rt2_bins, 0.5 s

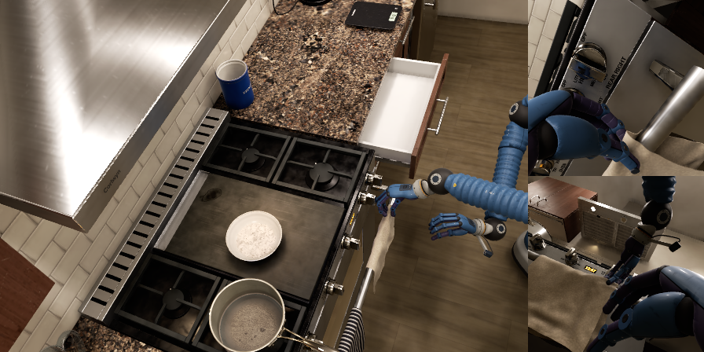R 754 -164 626, 94 -26 -22, 18 -17 97, 37, tips 15 15 144, 23 67 142, 6 67 142, -11 68 137. L 898 -243 781, 37 4 -93, -69 68 -24, 14, tips 14 -27 144, 22 -55 141, 6 -57 141, -10 -55 137. Camera 1418 565 2310, -9 -61 -79, -92 36 -17

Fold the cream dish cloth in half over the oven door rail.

0 128 128 128 128 128 128 174 128 128 128 128 128 128 128 128 128 128 128 128 128 128 129 128 128 128 255 129 120 127 127 133 127 128 132 127 128 131 128
